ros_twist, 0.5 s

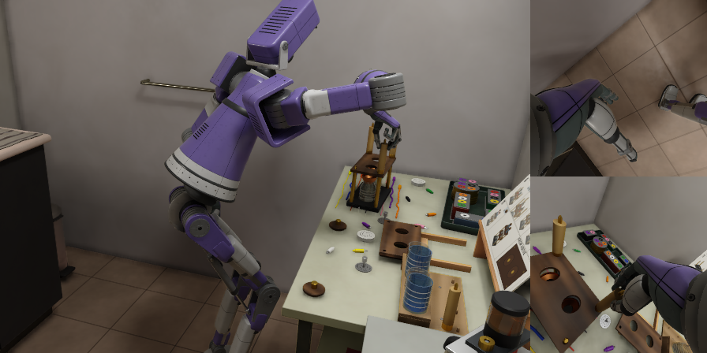R 480 -173 1013, 0 1 -100, 90 -44 -1, 17, tips 14 30 124, 24 62 126, 6 62 125, -10 43 56. L 17 365 485, -53 -60 -59, -30 -52 80, 96, tips 15 12 123, 21 -106 124, 4 -106 125, -13 -107 122. Base. Camera -553 -1482 1512, 38 85 -37, 92 -39 5

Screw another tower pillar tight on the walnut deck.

right_twist: {linear: {x: 0.000, y: 0.000, z: 0.000}, angular: {x: -0.01, y: -0.01, z: -1.29}}
right_gripper: {position: 0.002}
right_thumb: {thumb_x: 0.000, thumb_y: 0.000, thumb_z: 0.000}
right_index: {index_x: 0.000, index_y: 0.000, index_z: 0.000}
right_middle: {middle_x: 0.000, middle_y: 0.000, middle_z: 0.000}
right_ring: {ring_x: 0.000, ring_y: 0.000, ring_z: 0.000}
left_twist: {linear: {x: 0.000, y: 0.000, z: 0.000}, angular: {x: 0.00, y: 0.00, z: 0.00}}
left_gripper: {position: 0.096}
left_thumb: {thumb_x: 0.000, thumb_y: 0.000, thumb_z: 0.000}
left_index: {index_x: 0.000, index_y: 0.000, index_z: 0.000}
left_middle: {middle_x: 0.000, middle_y: 0.000, middle_z: 0.000}
left_ring: {ring_x: 0.000, ring_y: 0.000, ring_z: 0.000}
cmd_vel: {linear: {x: 0.000, y: 0.000}, angular: {z: 0.000}}
